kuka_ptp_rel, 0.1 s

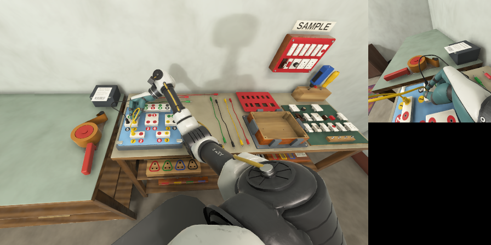R joints 46 16 73 70 -97 -1, 571 -156 80, -41 63 -66, 85 52 -4, 0, tips 17 38 125, 17 54 126, 7 45 63, -10 43 56, -22 42 51. Torso joints 284. Base. Head -38 46. Camera 93 -52 579, 48 -42 -77, -61 -79 5

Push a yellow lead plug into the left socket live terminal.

PTP_REL {A1 0.16, A2 0.01, A3 0.27, A4 0.05, A5 -0.19, A6 0.38}
